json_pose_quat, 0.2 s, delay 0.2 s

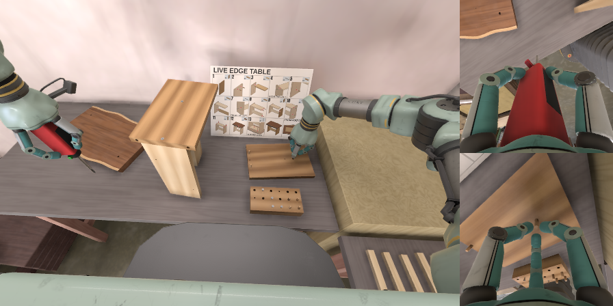R 570 -244 924, 0 0 -100, -87 -49 0, 13, tips 0 -14 146, 13 7 146, -13 7 147. L 388 428 1160, 0 -1 -100, -1 -100 1, 39, tips 0 25 145, 20 -16 146, -30 -10 146. Base. Head 2 53. Camera 101 5 1525, 60 2 -80, 4 -100 0
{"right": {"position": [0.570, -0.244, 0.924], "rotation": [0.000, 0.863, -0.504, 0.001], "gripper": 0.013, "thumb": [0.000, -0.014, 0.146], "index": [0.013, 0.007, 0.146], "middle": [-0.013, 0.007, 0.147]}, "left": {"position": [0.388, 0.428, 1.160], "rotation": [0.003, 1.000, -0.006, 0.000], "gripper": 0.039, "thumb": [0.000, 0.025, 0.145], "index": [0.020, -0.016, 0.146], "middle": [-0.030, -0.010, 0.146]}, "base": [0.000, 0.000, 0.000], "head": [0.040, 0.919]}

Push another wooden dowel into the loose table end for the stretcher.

{"right": {"position": [0.570, -0.244, 0.926], "rotation": [0.000, 0.863, -0.505, 0.001], "gripper": 0.007, "thumb": [0.000, -0.011, 0.146], "index": [0.009, 0.006, 0.146], "middle": [-0.009, 0.005, 0.147]}, "left": {"position": [0.388, 0.428, 1.161], "gripper": 0.025, "thumb": [-0.001, -0.007, 0.126], "index": [-0.019, 0.007, 0.113], "middle": [0.015, 0.013, 0.112]}}
